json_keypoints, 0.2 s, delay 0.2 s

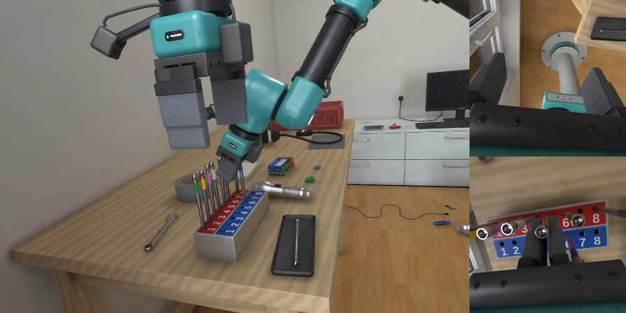R 728 -2 137, 50 -1 -86, -2 -100 0, 7. L 591 307 309, 0 0 -100, 0 -100 0, 94. Camera 440 610 369, 38 -88 -28, -92 -36 -12
{"right": {"points": [667.6, -0.2, 240.8, 728.3, 11.9, 137.1, 727.9, -15.0, 137.2]}, "left": {"points": [591.4, 307.2, 429.0, 591.4, 250.1, 309.0, 591.4, 364.1, 308.9]}}

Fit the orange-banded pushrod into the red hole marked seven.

{"right": {"points": [666.8, 0.4, 264.6, 727.5, 9.0, 161.0, 727.2, -11.0, 161.1]}}
